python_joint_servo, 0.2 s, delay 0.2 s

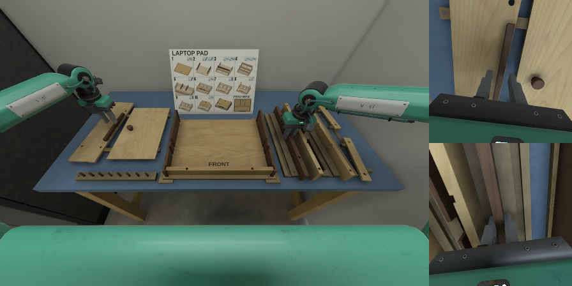R joints 108 57 -121 108 -86 73 -132, 548 -328 22, 0 0 -100, 0 100 0, 15. L joints 85 64 -86 86 -92 89 18, 620 479 50, 0 0 -100, -7 -100 0, 29. Torso joints 585. Base. Head 0 52. Camera 131 0 504, 62 0 -79, 0 -100 0
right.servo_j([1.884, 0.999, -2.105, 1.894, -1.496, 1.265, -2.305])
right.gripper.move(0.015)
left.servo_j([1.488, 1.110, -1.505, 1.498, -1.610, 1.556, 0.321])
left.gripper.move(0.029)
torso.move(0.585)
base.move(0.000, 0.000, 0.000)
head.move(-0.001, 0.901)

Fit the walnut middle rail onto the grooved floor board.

right.servo_j([1.925, 1.006, -2.077, 1.904, -1.460, 1.321, -2.294])
right.gripper.move(0.000)
left.servo_j([1.487, 1.111, -1.505, 1.499, -1.610, 1.556, 0.321])
